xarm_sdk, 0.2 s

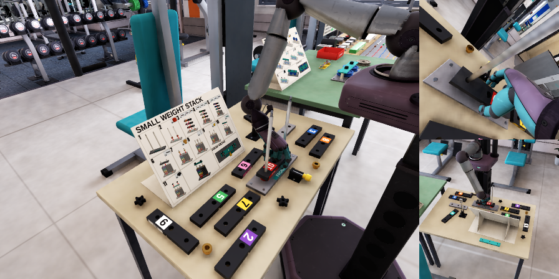R 286 225 49, -5 10 -99, -98 -18 3, 56, tips 15 11 124, 23 82 125, 6 82 125, -10 41 65, -22 40 58. Base. Camera -119 850 640, 65 -51 -56, -64 -77 -5
arm.set_servo_cartesian([286.4, 224.8, 48.6, 178.4, 6.2, -80.1])
arm.set_gripper_position(496)
arm.move_thumb(15.1, 11.4, 124.5)
arm.move_index(23.2, 82.4, 125.4)
arm.move_middle(5.8, 82.5, 125.3)
arm.move_ring(-10.2, 41.3, 64.9)
arm.move_little(-22.1, 39.7, 58.2)
base.move(0.0, 0.0, 0.0)

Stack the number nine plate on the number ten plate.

arm.set_servo_cartesian([285.9, 225.2, 52.4, 178.4, 6.2, -80.1])
arm.set_gripper_position(494)
arm.move_thumb(14.9, 10.9, 124.5)
arm.move_index(23.3, 82.2, 125.4)
arm.move_middle(5.8, 82.3, 125.3)
arm.move_ring(-10.2, 40.3, 65.9)
arm.move_little(-21.8, 39.7, 58.4)
base.move(-0.1, 0.0, 0.0)
